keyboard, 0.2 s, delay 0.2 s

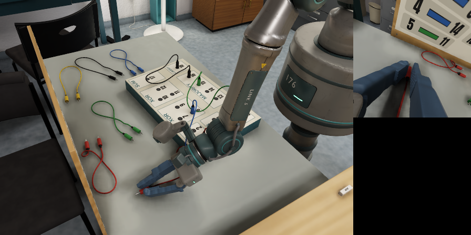R -69 623 377, -82 49 -30, -42 -16 89, 10. Base. Camera 1402, 2 70 72, 100 -3 0

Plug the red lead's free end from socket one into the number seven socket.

> a1 r5 x10
